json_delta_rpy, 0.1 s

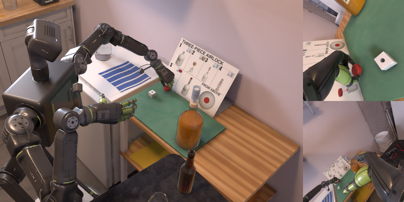R 366 -57 495, -7 95 -32, 100 7 -1, 96, tips 15 -12 123, 21 106 124, 4 106 125, -13 107 122, -28 104 102. L 409 631 47, 17 29 -94, -87 50 -1, 21, tips 16 -22 124, 17 -72 125, 6 -44 70, -10 -40 62, -21 -39 56. Base. Camera 695 -887 1266, -18 73 -66, 96 29 5

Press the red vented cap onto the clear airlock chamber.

{"left": {"position": {"x": 0.6, "y": -0.7, "z": 7.5}, "grip": 0.06, "middle": {"middle_x": 0.0, "middle_y": -0.1, "middle_z": -1.7}, "ring": {"ring_x": 0.1, "ring_y": 0.1, "ring_z": -1.7}, "little": {"little_x": -0.4, "little_y": 0.1, "little_z": -1.5}}}
